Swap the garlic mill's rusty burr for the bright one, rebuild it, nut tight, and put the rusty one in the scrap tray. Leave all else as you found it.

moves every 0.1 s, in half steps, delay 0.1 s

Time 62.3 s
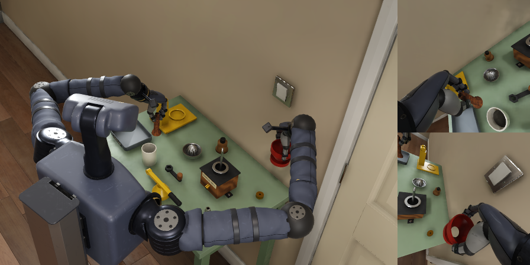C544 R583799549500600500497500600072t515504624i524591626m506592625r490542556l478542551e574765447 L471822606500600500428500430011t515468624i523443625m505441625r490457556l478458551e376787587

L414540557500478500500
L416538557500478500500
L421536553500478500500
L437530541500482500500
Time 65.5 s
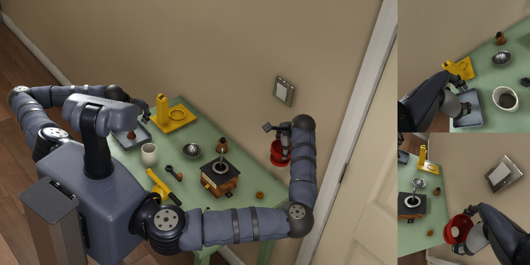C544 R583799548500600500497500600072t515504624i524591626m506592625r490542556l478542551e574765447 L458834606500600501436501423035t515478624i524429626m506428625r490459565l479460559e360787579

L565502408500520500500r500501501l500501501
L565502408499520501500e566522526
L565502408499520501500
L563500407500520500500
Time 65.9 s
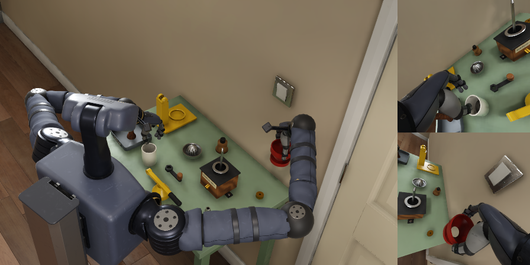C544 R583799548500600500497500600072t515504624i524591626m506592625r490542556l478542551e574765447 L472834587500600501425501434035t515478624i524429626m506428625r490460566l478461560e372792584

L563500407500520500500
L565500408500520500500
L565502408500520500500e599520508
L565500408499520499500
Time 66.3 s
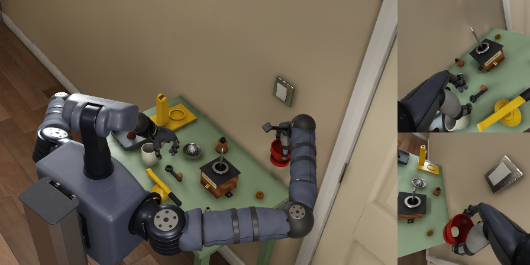C544 R583799548500600500497500600072t515504624i524591626m506592625r490542556l478542551e574765447 L486835567500600501416501446035t515478624i524429626m506428625r490460566l478461560e390799588

L565500408497520500500
L562502408499520501500
L562502408500520500500
L563500407500520500500
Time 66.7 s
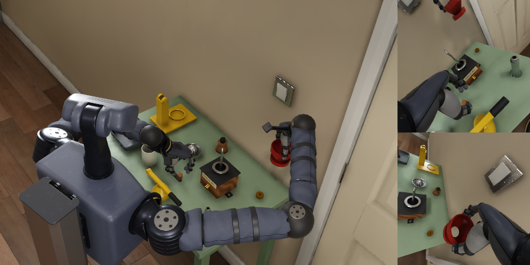C544 R583799548500600500497500600072t515504624i524591626m506592625r490542556l478542551e574765447 L500835547500600501409500459035t515478624i524429626m506428625r490460566l478461560e412803587

L565500408500520500500e601502470
L563500410500520500500
L562500411499520499500
L557500415499518499500
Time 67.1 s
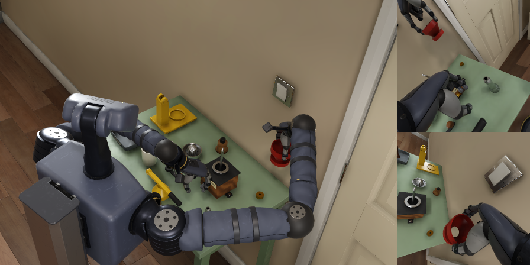C544 R583799548500600500497500600072t515504624i524591626m506592625r490542556l478542551e574765447 L514835527499600501404500473035t515478624i524429626m506428625r490460566l478461560e434804580

L544500433499514499500
L531500454499510499500
L516500476
L504500493500502500500
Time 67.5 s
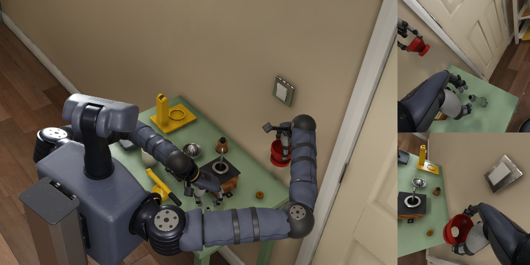C544 R583799548500600500497500600072t515504624i524591626m506592625r490542556l478542551e574765447 L523835515500600500402500482035t515478624i524429626m506428625r490460566l478461560e448805572

hold
hold
L497514503
L497530506t500496500i500506500m500504500
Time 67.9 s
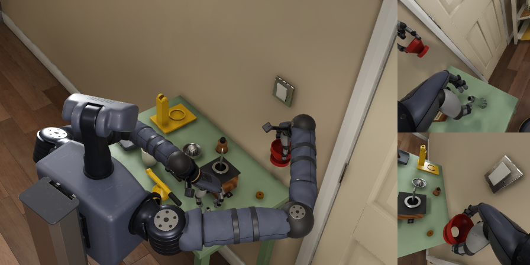C544 R583799548500600500497500600072t515504624i524591626m506592625r490542556l478542551e574765447 L523836514500600500402500483035t515478624i524429626m506428625r490460566l478461560e448806572

L497538506m500505500
L499540501t500496500i500506500m500505500e487514501
L499538499t500496501i500507500m500505500
L500530500i500506500m500505500
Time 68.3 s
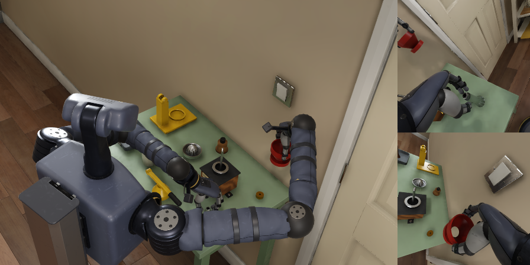C544 R583799549500600500497500600072t515504624i524591626m506592625r490542556l478542551e574765447 L523844515499600500402500483025t515474624i524435626m506433625r490460566l478461560e446809572

L500516500t500496500i500507500m500505500
L500506500t500494500i500501500m500505500
Lt500493500m500505500
Lt500499500i500499499m500506500
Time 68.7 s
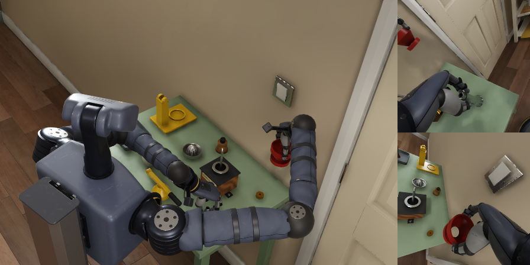C544 R583799548500600500497500600072t515504624i524591626m506592625r490542556l478542551e574765447 L523847515500600500402500483016t515470625i524439626m506439626r490460566l478461560e445810571

Lt501491497i499509497m500505497r500500499l501500499
Lt502484494i498513496m500508495r500500497l501500497
Lt501487496i499509498m500504497
Lt501485495i498508498m500505497r500500497
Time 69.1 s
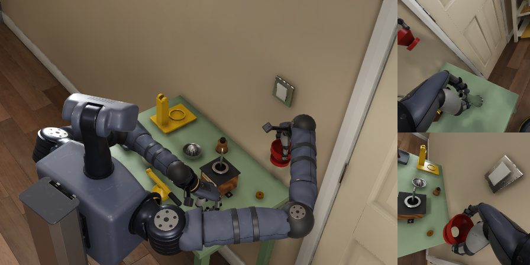C544 R583799548500600500497500600072t515504624i524591626m506592625r490542556l478542551e574765447 L523847515500600500402500483013t515469625i524442625m507441625r490460564l479461558e445810571

Lt501483494i498510497m499507497r500500497l501499497
L497496500t502482494
L497476500i498511496r500500497
L500450503r500499497l500500498
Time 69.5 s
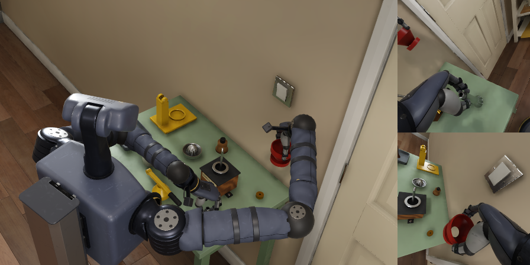C544 R583799548500600500497500600072t515504624i524591626m506592625r490542556l478542551e574765447 L522846515499600500402500482012t515468624i525441626m506440625r490460561l479460555e445810571

Ri498486501m501486499r500501500 L504422510t502480493i497512495m500509496l500500498
L506406524t502482494i497511496m500508496r500499497l500500498
L512404544t503479493i497512496m500509496l500499498e504444524
L515410563t503476491i497513495m500510495r500499498e492444530
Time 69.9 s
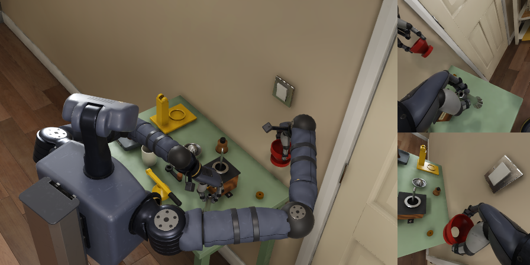C544 R583799548500600500497500600072t515504624i524591626m507592626r490543556l478542551e574765447 L524827520500600500402500483012t514468624i524441626m506441625r490459558l479460552e448800575

L516418575t503475490i497514494e484450529
L518424580r500499499l500499499e479454528
L521426583m499511495r499499499e480456525
L521424583e485454519
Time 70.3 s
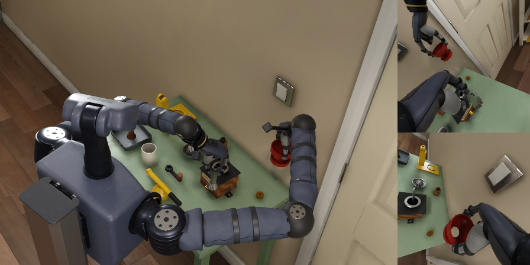C544 R583799549500600500497500600072t515504624i524591626m507592626r490543556l478542551e574765447 L528811537500600500402500483012t515468624i524441626m507441625r490458556l478459551e444790580

L521424583501500499500e490454515
L519426581
L519434578
L518446571
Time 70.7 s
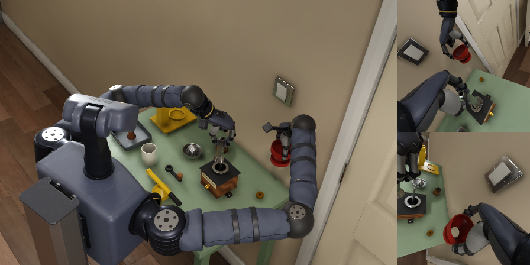C544 R583799548500600500497500600072t515504624i524591626m507592626r490543556l478542551e574765447 L532797553500600500402500483011t515467624i524441626m506441625r490458556l478458551e442783583

L513474554
L506496533
L502506514
hold
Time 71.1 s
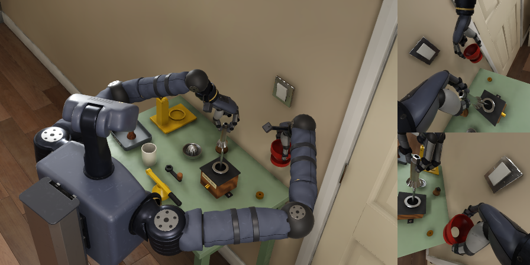C544 R583799549500600500497500600072t515504624i524591626m507592626r490543556l478542551e574765447 L534793563500600500402500483011t514467624i524441626m506441625r490458556l478458551e442779583

hold
hold
hold
L499508501497508497500
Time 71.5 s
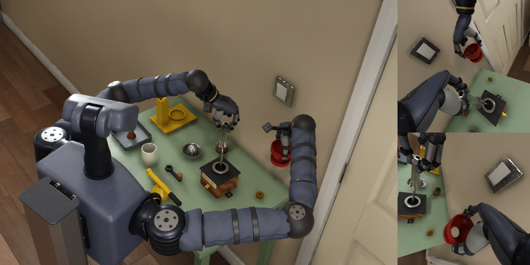C544 R583799548500600500497500600072t515504624i524591626m507592626r490543556l478542551e574765447 L534793563500600501402500483011t515467624i524441626m506441625r490458556l478458551e442779583

L500520503496516496500
L500526503496514496500t504477491i497516494r500499500
L499526501497508497500
L499528499
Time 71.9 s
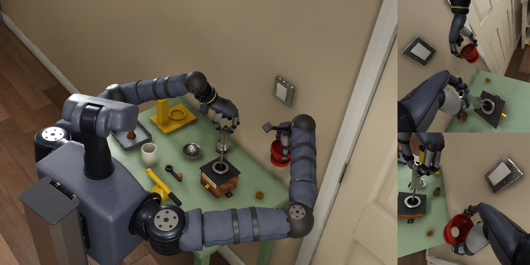C544 R583799549500600500497500600072t515504624i524591626m507592626r490543556l478542551e574765447 L534797564503600498400502491011t515467624i524441626m506441625r490458556l478458551e440783584

L499534499
L499546499
L500560500
L499568501
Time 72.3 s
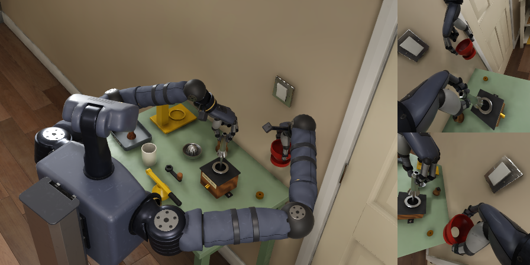C544 R583799548500600500497500600072t515504624i524591626m507592626r490543556l478542551e574765447 L535808563503600498400502492011t515467624i525441626m506441625r490457556l478458551e437791584

L499568501e484532498
L499560499
L499550499
L499538499
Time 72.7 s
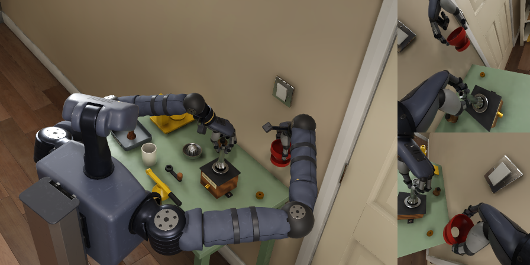C544 R583799548500600500497500600072t515504624i524591626m507592626r490543556l478542551e574765447 L534822563503600498400503492011t515467624i525441626m506441625r490457556l478458551e435797583

L500530500t502482494i497512496m500508497
L500518500t501494499i499504499m500503499
L499510501t500501500i500499500m500499500
L499504499t500502500i500498500m500498500
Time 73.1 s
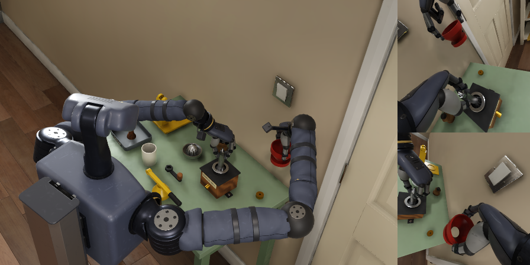C544 R583799548500600500497500600072t515504624i524591626m507592626r490543556l478542551e574765447 L535826564503600498400503492014t515469624i525441626m506440625r490457556l478458551e434800583

L499504499t500502500i500496500m500496500
Lt500503500i500496500m500496500
L500498500t500510500i500489500m500489500r500500503l500501504
L500476500t500508500m500491500r500501504l500501503
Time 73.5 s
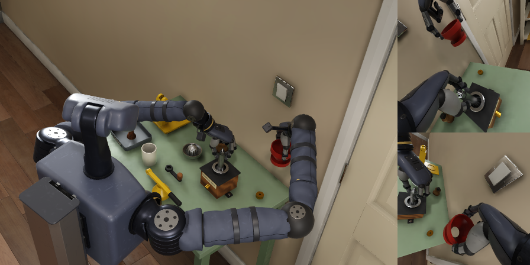C544 R583800548500600500497500600072t515504624i524591626m507592626r490543556l478542551e574765447 L534826564503600498400503492023t515473624i525435626m506435625r490457557l478459551e434800582

L500452500t500505500i499493499m500494500r500502507l501502506
L499432499500502500500l500500503
Rt502527498i499486500m500486499 L497424500500506500500i499500500r500500503l500500503
L487434501503516500500r500500502l500500502
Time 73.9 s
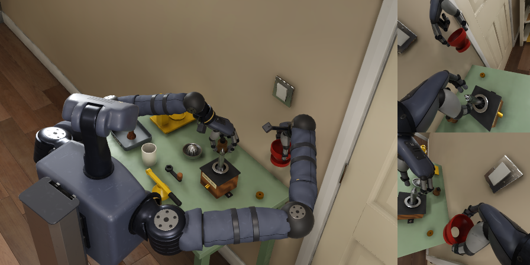C544 R583799548500600500497500600072t515504624i524591626m507592626r490543556l478542551e574765447 L534814564503600498400503494035t515478624i524428625m506429625r490459563l478460557e436793584

R496498501 L474456502503528500500r500500502
R479498507 L455492504501538501500
R456496514500502500500 L436524508501542501500l501500501
R430492522500506500500 L423550509500542500500r500501501
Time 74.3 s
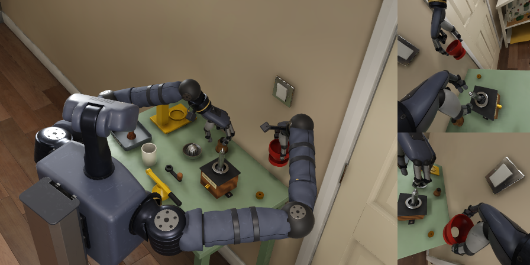C544 R579799550500600500498500600072t515504624i524591626m507591626r490543556l478542551e574764448 L525811564502600499402502519035t515478624i523428626m506429625r490459565l478460558e429793586

R413490527500508500500 L421564509500538500500
R403490529500508500500e494478528 L421570506501538501500l500501501e423536507
R403490529500508500500e492474532 L423572507501538501500e428530502
R403490529500508503500e490478539 L432578507500538503500
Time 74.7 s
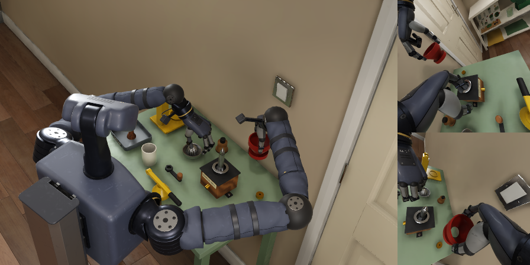C544 R559797556500600500504500600072t515504624i524591626m507591626r490543556l478542551e573760453 L508825566502600500411502546035t515478624i523428626m506429625r490460566l478461559e413801588

R403492529500508503500e488476545 L440584507500538503500
R406500529500508500500 L455586504501538501500
R414504526500508500500 L469584502501534501500
R437514518501506501500 L483568502501526501500
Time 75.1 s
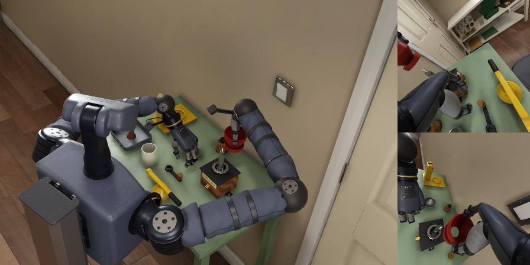C544 R541797561500600500509500600072t515504624i524591626m507591626r490543556l478542551e571757461 L499841567501600500425501566035t515478624i523428626m506429625r490460566l478461560e406807586

R464520512501504501500 L494546500500518500500
R486516502 L501522499500510500500
R497506500
hold
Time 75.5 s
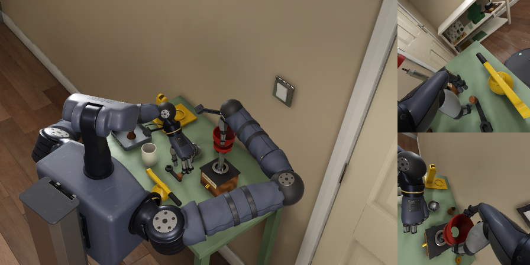C544 R534800563499600501512499599072t516504624i524591626m507591626r490543556l478542551e569757467 L498850567500600500433500575035t515478624i523428626m506429625r490460566l478461560e406811584

hold
R500512500 L497514500
R500524500500500497500 L499528501t500496500i500506500m500504500
R500532500 L500536500t500495500
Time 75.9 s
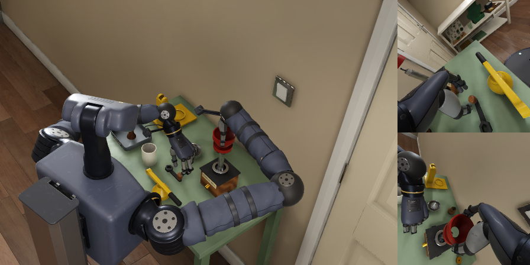C544 R534802563499600501512499599072t516504624i524591626m507591626r490543556l478542551e569757467 L497852567500600500433500575035t515478624i523429626m506429625r490460566l478461560e406811584

R500534500 L500534500t500495500i500507499m500505500
R501546499 L499532499t500495500i500507499m500505500
R501556499e504522499 L500526500t500496500i500506500
R500562500e504522499 L500516500t500496500m500505500
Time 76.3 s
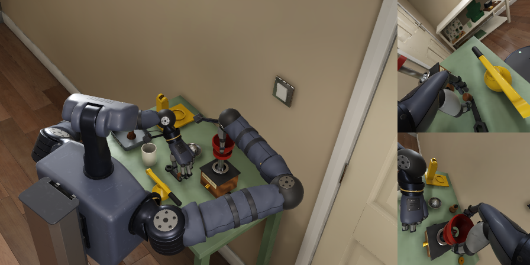C544 R534811563500600501512499599072t516504624i524591626m507591626r490543556l478542551e570761467 L497859567500600500433500575021t515472624i523437625m506435625r490460566l478461560e405814582

R500562500e503528503 Lt500496500i500504500m500505500
R499560499e501528504 Lt500501500i500500499
R499554499 Lt500501500m500505500
R499542499 L500500500t501490497i499505498m500503498r500500499l501500499
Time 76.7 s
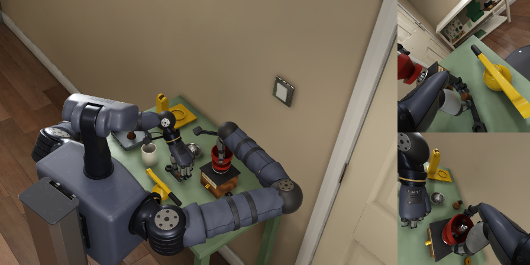C544 R534825563500600501512499599072t516504624i524591626m507591626r490543556l478542551e570768468 L497860567500600500433500575017t515472625i524439625m506440626r490460566l478461560e405815582

R500530500t502521499i499490500m500490499 Lt502480494i499510498m500506497r500500497l501500497
R500518500t501507500i500497500m500497500 Lt501482495i499508498m500504497
R500512500t500499500i500501500m500501500 L500496500t501483495i499509498m500506497r500500497
Rt499498500i500502500m500502500 L500480500t502482495i498509497m500507497r500500497l501499497
